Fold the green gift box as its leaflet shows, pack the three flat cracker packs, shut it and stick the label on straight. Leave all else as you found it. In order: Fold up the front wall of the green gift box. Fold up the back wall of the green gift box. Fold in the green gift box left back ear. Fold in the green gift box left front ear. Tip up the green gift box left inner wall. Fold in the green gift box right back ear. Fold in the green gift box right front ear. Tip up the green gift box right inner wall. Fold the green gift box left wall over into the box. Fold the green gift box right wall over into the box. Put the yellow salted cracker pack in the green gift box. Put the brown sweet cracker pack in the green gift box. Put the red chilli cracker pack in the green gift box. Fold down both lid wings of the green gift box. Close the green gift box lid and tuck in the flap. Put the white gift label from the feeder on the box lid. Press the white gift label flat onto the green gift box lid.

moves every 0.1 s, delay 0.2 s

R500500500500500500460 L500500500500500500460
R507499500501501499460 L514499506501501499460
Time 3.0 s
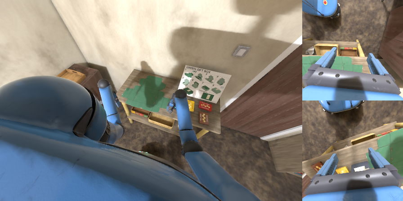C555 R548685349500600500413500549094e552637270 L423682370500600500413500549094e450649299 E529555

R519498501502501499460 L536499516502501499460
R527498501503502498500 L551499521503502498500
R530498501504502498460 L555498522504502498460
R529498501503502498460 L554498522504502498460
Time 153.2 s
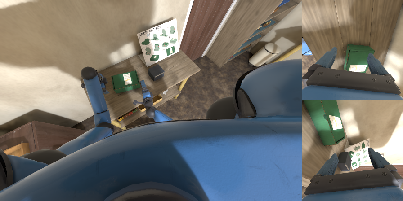C567 R487667352473517595495402517094e567648250 L415668351494597524473475593094e438644266 E484567

hold
hold
hold
R500499498
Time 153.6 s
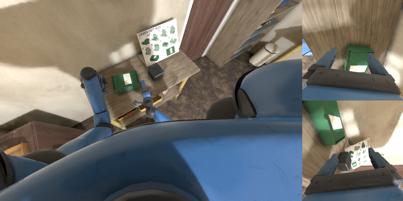C567 R486667352473517595495402517094e567648250 L415668350494597524473476593094e437644266 E484567

hold
R500500500
hold
hold
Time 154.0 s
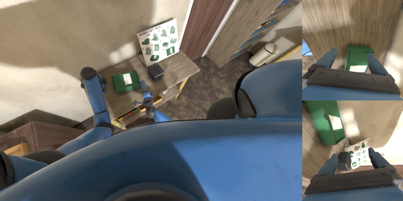C567 R487667352473517595495402517094e567648250 L415668351494597524473476593094e438644266 E484567

hold
hold
hold
hold
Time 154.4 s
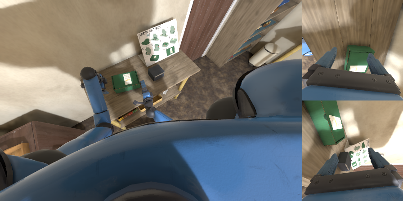C567 R486667352473517595495402517094e567648250 L415668351494597524473476593094e437644266 E484567

hold
hold
hold
hold
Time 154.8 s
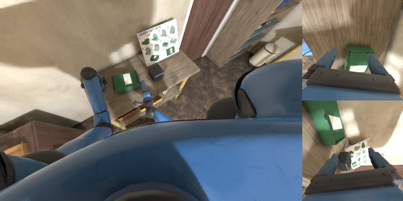C567 R486667352473517595495402517094e567648250 L415668351494597524473476593094e437644266 E484567

done
